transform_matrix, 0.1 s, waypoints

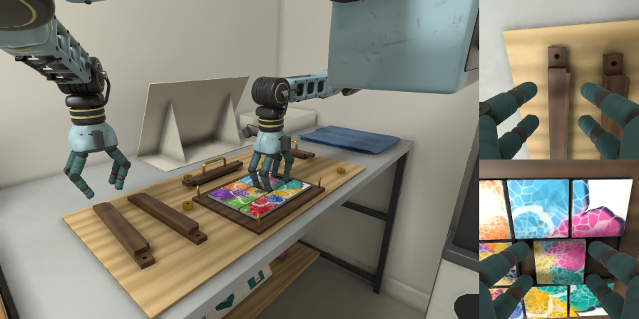R 324 -42 38, 0 -5 -100, -1 -100 5, 54, tips 19 -35 131, 19 35 131, -19 35 131, -19 -35 131. L 509 301 84, 0 0 -100, -8 -100 0, 40, tips 19 28 131, 19 -28 131, -19 -28 131, -19 28 131. Base. Camera -76 490 332, 65 -68 -34, -72 -69 -1
right matrix: 1.000 -0.007 -0.003 0.324 -0.007 -0.999 -0.046 -0.042 -0.003 0.046 -0.999 0.038; gripper: 0.054; thumb: 0.019 -0.035 0.131; index: 0.019 0.035 0.131; middle: -0.019 0.035 0.131; ring: -0.019 -0.035 0.131
left matrix: 0.996 -0.084 0.001 0.509 -0.084 -0.996 0.004 0.301 0.001 -0.004 -1.000 0.084; gripper: 0.040; thumb: 0.019 0.028 0.131; index: 0.019 -0.028 0.131; middle: -0.019 -0.028 0.131; ring: -0.019 0.028 0.131
base: 0.000 0.000 0.000

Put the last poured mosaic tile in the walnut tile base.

right matrix: 1.000 -0.008 -0.002 0.324 -0.008 -1.000 -0.005 -0.042 -0.002 0.005 -1.000 0.041; gripper: 0.055
left matrix: 0.996 -0.084 0.001 0.509 -0.084 -0.996 0.005 0.300 0.001 -0.005 -1.000 0.084; gripper: 0.038
